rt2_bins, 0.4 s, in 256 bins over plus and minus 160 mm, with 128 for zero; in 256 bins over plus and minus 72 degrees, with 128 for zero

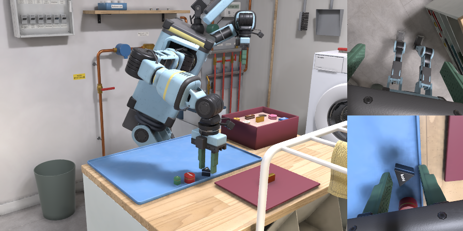R 214 -717 35, 0 0 -100, 79 -62 0, 40. L 342 128 271, 0 0 -100, 0 -100 0, 110. Base. Camera 267 -1805 535, -15 95 -29, 99 15 0

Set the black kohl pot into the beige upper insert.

0 128 128 123 128 128 128 163 128 128 128 128 128 128 0 128 128 128
